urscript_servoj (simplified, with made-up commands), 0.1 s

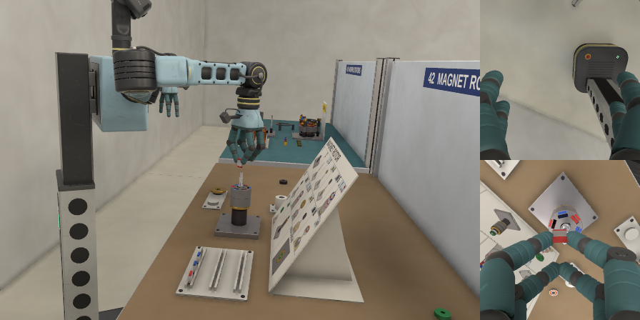R joints 68 114 -64 124 100 -90 -95, 296 -460 1058, -1 0 -100, -30 95 0, 10, tips 19 -13 131, 19 13 131, -19 5 128, -19 -6 128. L joints 93 99 -79 136 -80 100 -52, 309 350 1076, 0 0 -100, 0 -100 0, 112, tips 19 66 131, 19 -66 131, -19 -66 131, -19 66 131. Torso joints 744. Base. Camera -195 -1451 1314, 42 88 -23, 91 -42 5
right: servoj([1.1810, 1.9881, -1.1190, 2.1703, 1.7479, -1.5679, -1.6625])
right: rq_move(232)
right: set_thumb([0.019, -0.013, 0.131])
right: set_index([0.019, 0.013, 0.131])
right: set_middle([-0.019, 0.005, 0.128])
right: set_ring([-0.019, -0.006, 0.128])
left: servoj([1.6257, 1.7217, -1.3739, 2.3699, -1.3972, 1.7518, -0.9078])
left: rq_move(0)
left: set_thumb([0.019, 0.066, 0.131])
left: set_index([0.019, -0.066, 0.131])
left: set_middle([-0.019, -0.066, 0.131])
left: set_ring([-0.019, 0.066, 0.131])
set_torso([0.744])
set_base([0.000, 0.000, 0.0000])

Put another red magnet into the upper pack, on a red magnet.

right: servoj([1.1475, 1.8656, -1.1155, 2.1674, 1.6962, -1.5429, -1.7217])
right: rq_move(255)
right: set_thumb([0.019, 0.002, 0.125])
right: set_index([0.019, -0.011, 0.119])
right: set_middle([-0.019, -0.009, 0.120])
right: set_ring([-0.019, 0.008, 0.120])
left: servoj([1.6261, 1.7232, -1.3737, 2.3706, -1.3960, 1.7518, -0.9083])
set_base([0.000, 0.000, 0.0001])
